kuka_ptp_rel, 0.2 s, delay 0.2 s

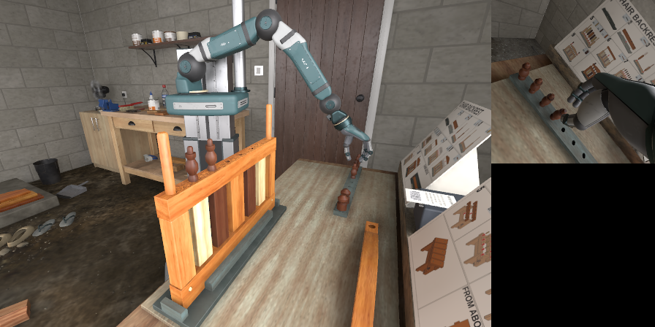R joints -86 62 84 -2 0, 92 662 889, 0 0 -100, 7 100 0, 27, tips 15 26 124, 21 68 125, 4 68 125. Torso joints 756. Base. Camera 1042 437 1199, -92 -21 -34, -21 98 -2

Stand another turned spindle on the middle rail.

PTP_REL {A1 -0.01, A2 0.93, A3 -0.71, A4 -0.20, A5 0.01}
